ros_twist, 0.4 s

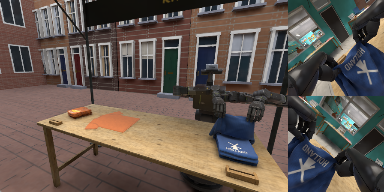R 529 157 207, 32 12 -94, 89 31 35, 0, tips 16 52 119, 23 60 126, 3 58 125, -13 53 121, -28 54 109. L 506 313 207, 33 -13 -93, -92 18 -35, 0, tips 20 -45 122, 22 -60 127, 4 -55 125, -12 -46 119, -28 -51 109. Base. Camera 1543 188 545, -81 -54 -22, -56 83 0

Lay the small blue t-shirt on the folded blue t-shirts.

right_twist: {linear: {x: 0.077, y: 0.013, z: -0.059}, angular: {x: -0.03, y: 0.05, z: 0.00}}
right_gripper: {position: 0.000}
right_thumb: {thumb_x: 0.000, thumb_y: 0.000, thumb_z: 0.000}
right_index: {index_x: 0.000, index_y: 0.000, index_z: 0.000}
right_middle: {middle_x: 0.000, middle_y: 0.000, middle_z: 0.000}
right_ring: {ring_x: 0.000, ring_y: 0.000, ring_z: 0.000}
right_little: {little_x: 0.000, little_y: 0.000, little_z: 0.000}
left_twist: {linear: {x: 0.075, y: 0.012, z: -0.060}, angular: {x: -0.01, y: 0.05, z: 0.00}}
left_gripper: {position: 0.000}
left_thumb: {thumb_x: 0.000, thumb_y: 0.000, thumb_z: 0.000}
left_index: {index_x: 0.000, index_y: 0.000, index_z: 0.000}
left_middle: {middle_x: 0.000, middle_y: 0.000, middle_z: 0.000}
left_ring: {ring_x: 0.000, ring_y: 0.000, ring_z: 0.000}
left_little: {little_x: 0.000, little_y: 0.000, little_z: 0.000}
cmd_vel: {linear: {x: 0.000, y: 0.000}, angular: {z: 0.000}}
